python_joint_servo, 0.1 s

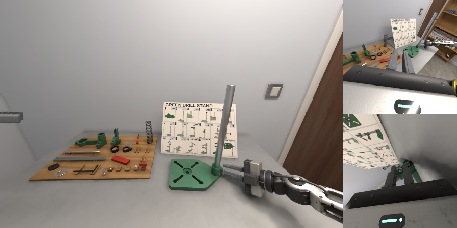R joints 12 74 -35 105 -35 16 29, 491 -281 41, 71 61 -34, -47 6 -88, 18. L joints 84 96 -64 99 -27 61 -57, 423 356 340, 55 -79 -26, -82 -57 0, 14. Torso joints 355. Base. Head -5 21. Camera 133 -8 447, 93 -8 -36, -8 -100 0
right.servo_j([0.207, 1.292, -0.603, 1.828, -0.618, 0.277, 0.513])
right.gripper.move(0.018)
left.servo_j([1.471, 1.679, -1.125, 1.736, -0.466, 1.067, -0.999])
left.gripper.move(0.014)
torso.move(0.355)
base.move(0.000, 0.000, 0.000)
head.move(-0.083, 0.365)

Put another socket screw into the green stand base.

right.servo_j([0.207, 1.290, -0.604, 1.826, -0.619, 0.278, 0.512])
right.gripper.move(0.023)
head.move(-0.082, 0.365)
